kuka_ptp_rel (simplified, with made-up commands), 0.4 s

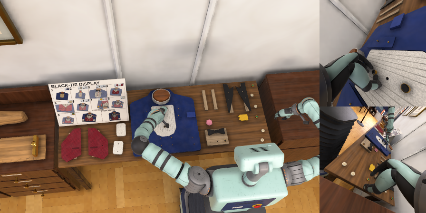R joints 22 80 -13 107 138 -89 -30, 399 -336 1002, 0 0 -100, 20 98 0, 17, tips 13 19 104, 13 60 105, 5 36 62. L joints 81 75 -106 94 94 -19 13, 528 321 879, 0 2 -100, -87 50 1, 11, tips 14 -22 91, 14 -56 92, 5 -36 61. Torso joints 281. Base. Camera -232 482 2761, 40 -7 -91, -10 -99 3

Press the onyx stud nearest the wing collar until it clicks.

R: GRIP(16.9)
L: PTP_REL {A1 0.61, A2 0.63, A3 0.26, A4 0.56, A5 0.89, A6 -0.89, A7 -0.27}
L: GRIP(11.4)
